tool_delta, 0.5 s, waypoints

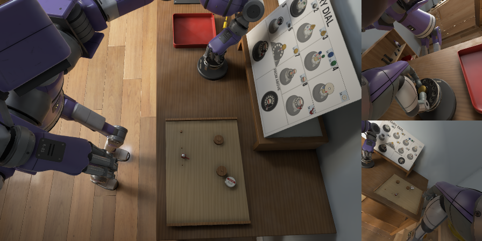R -188 530 136, 0 100 0, 100 0 -5, 96, tips 15 -12 123, 21 106 124, 4 106 125, -13 107 122. L 148 804 609, 0 100 -1, 85 0 52, 7, tips 18 -31 107, 18 -61 108, 6 -45 63, -10 -43 56. Base. Camera 1732, 2 92 40, 100 -2 0

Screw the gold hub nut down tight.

R500500500t500500500 L501499501500501500505t500504500i500496500m500500500r500500500 B500500500
